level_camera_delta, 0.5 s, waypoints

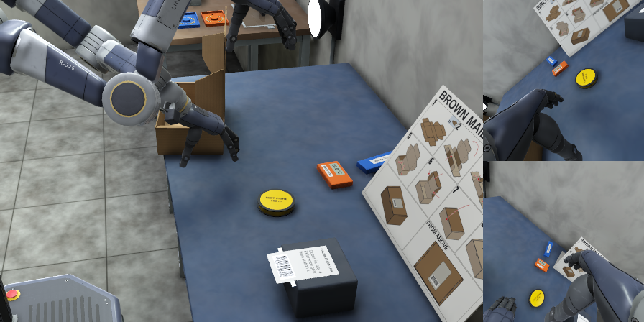R 35 455 1107, 0 100 0, 97 0 26, 96, tips 15 -12 123, 21 106 124, 4 106 125, -13 107 122, -28 103 103. L -72 736 1115, 0 100 0, -97 1 -25, 96, tips 15 12 123, 21 -106 124, 4 -106 125, -12 -107 122, -28 -104 102. Base. Camera 1638, 0 55 83, 100 0 0

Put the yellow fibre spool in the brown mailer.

R500500499i500500500m500500500r500499500l500501499 L500500499500500500500t500500500i500499500m500500500r501500500l500500500 B552372572
